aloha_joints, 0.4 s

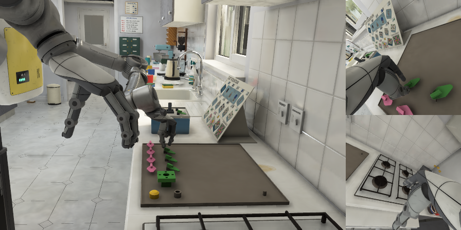R joints 66 108 -70 101 -88 48 -155, 547 -527 302, 0 0 -100, 98 -18 0, 104, tips 9 -10 133, 25 112 135, 6 113 135, -11 113 131. L joints 66 36 -86 108 45 -105 142, 614 123 52, 0 -1 -100, -58 -81 1, 7, tips 16 -34 134, 17 -68 135, 7 -47 80, -11 -44 71. Torso joints 850. Base. Camera 712 -1042 479, -6 97 -25, 100 7 3
[1.149, 0.625, -1.495, 1.883, 0.788, -1.839, 2.473, 0.07, 0.016, -0.034, 0.134, 0.017, -0.068, 0.135, 0.007, -0.047, 0.080, -0.011, -0.044, 0.071, 1.150, 1.893, -1.219, 1.767, -1.540, 0.845, -2.703, 1.00, 0.009, -0.010, 0.133, 0.025, 0.112, 0.135, 0.006, 0.113, 0.135, -0.011, 0.113, 0.131, 0.850, 0.000, 0.000, 0.000]

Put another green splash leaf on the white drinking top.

[1.130, 0.611, -1.509, 1.854, 0.762, -1.818, 2.472, 0.00, 0.016, -0.039, 0.134, 0.017, -0.063, 0.135, 0.007, -0.047, 0.080, -0.011, -0.044, 0.071, 1.150, 1.893, -1.219, 1.767, -1.540, 0.844, -2.703, 1.00, 0.009, -0.010, 0.133, 0.025, 0.112, 0.135, 0.007, 0.113, 0.135, -0.011, 0.113, 0.131, 0.850, 0.000, 0.000, 0.000]
